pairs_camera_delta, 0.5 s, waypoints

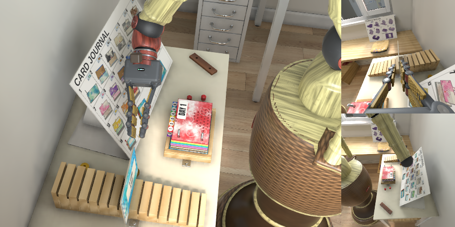R -84 41 1153, -9 98 -17, -99 -6 15, 13. Camera 1876, 5 -64 -77

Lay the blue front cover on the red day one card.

position x=-7 y=+43 z=-8 rotation rx=+0.4 ry=-1.4 rz=+0.9
